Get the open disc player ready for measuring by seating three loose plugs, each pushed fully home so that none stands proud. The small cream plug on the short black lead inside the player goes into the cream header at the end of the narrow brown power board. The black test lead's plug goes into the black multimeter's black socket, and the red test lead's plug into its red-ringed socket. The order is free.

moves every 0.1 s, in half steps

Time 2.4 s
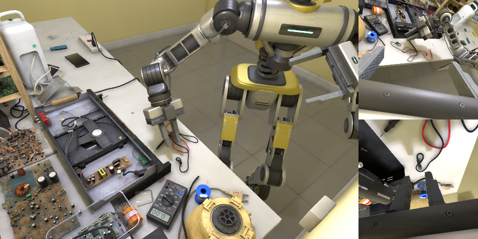C541 R502633375530585456584498554024e491613466 L575572374410543505488464593110e648615384

R503528492507492506500
R501512497
R500504500
R500500500500500500500
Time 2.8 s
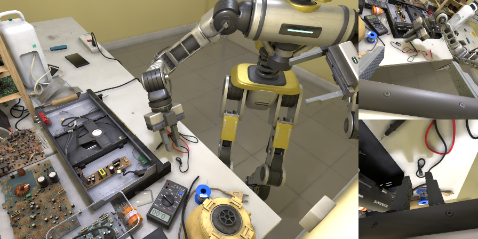C541 R502637374529587460582499558024e490613464 L575572374410543505488464593110e648615384

hold
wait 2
R503504497
R506510493
R510516489
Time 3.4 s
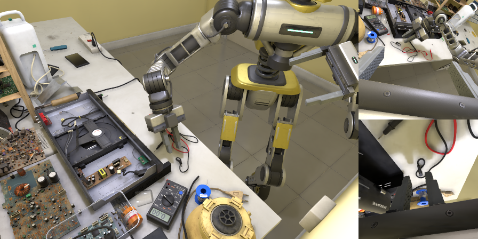C541 R503638373529587460582499558024e491613464 L575572374410543505488464593110e648615384

R513522485498498501497
R514528483498498501497
R516530482
R513526485
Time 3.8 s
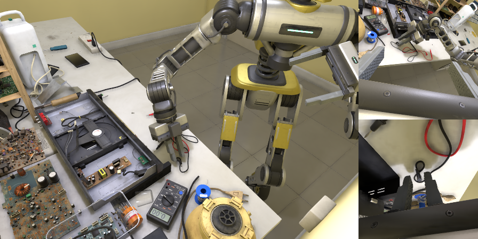C541 R506644370529587460581500558021e492615462 L575572374410543505488464593110e648615384

R509520490
R504512494
R503506497
R502502499
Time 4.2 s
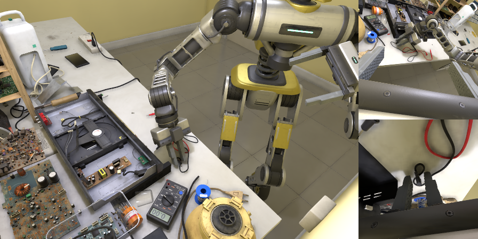C541 R507646368529587460581500558021e493616461 L575572374410543505488464593110e648615384

hold
R500500500500500500479
hold
hold
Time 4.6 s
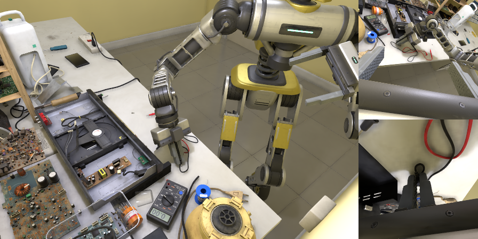C541 R507646368529587460581500558007e493617461 L575572374410543505488464593110e648615384

hold
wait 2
R500492500502498504500
R498482501504492505500
R499472498506486508500
